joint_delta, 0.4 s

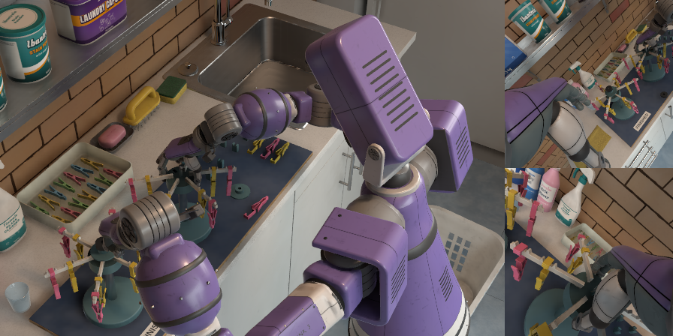R joints 79 28 -68 99 44 -83 55, 527 -41 180, 0 0 -100, 99 15 0, 65, tips 14 7 125, 24 87 125, 6 88 125, -10 42 56. L joints 91 82 -29 101 102 -105 1, 329 399 449, 0 0 -100, -92 39 0, 90, tips 15 6 124, 23 -99 125, 6 -99 125, -10 -40 66. Torso joints 534. Base. Camera -263 1072 1477, 35 -65 -68, -88 -48 1

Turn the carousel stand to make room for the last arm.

R500502500503501497500496t500499500i500500500r500500501 L501501501501501500500501t500500500i500500500m500500501r500500500 B500500500
